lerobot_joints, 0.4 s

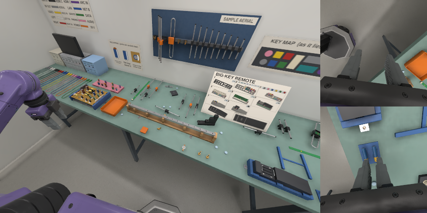R joints 142 88 19 67 -55 -88 103, 389 -689 918, 0 0 -100, 98 -19 0, 15. L joints 128 110 74 112 -33 -149 -6, 330 540 1092, 0 0 -100, 94 34 0, 50. Torso joints 804. Base. Head 14 46. Camera 128 19 1521, 68 17 -72, 25 -97 0
{"right_j1.pos": 142.1, "right_j2.pos": 88.1, "right_j3.pos": 19.3, "right_j4.pos": 67.2, "right_j5.pos": -55.4, "right_j6.pos": -87.6, "right_j7.pos": 103.1, "right_grip.pos": 16, "left_j1.pos": 128.0, "left_j2.pos": 109.5, "left_j3.pos": 74.3, "left_j4.pos": 112.0, "left_j5.pos": -32.8, "left_j6.pos": -149.2, "left_j7.pos": -5.6, "left_grip.pos": 53, "t1.pos": 803.7, "forward.pos": 0.0, "left.pos": 0.0, "turn_left.pos": 0.0, "pan.pos": 14.2, "tilt.pos": 45.7}

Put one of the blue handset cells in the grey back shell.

{"right_j1.pos": 139.2, "right_j2.pos": 84.9, "right_j3.pos": 16.7, "right_j4.pos": 66.1, "right_j5.pos": -52.4, "right_j6.pos": -82.5, "right_j7.pos": 100.5, "right_grip.pos": 16, "left_j1.pos": 128.1, "left_j2.pos": 109.5, "left_j3.pos": 74.0, "left_j4.pos": 111.9, "left_j5.pos": -33.0, "left_j6.pos": -149.0, "left_j7.pos": -5.8, "left_grip.pos": 53, "t1.pos": 804.3, "forward.pos": 0.0, "left.pos": 0.0, "turn_left.pos": 0.0, "pan.pos": 14.2, "tilt.pos": 45.7}
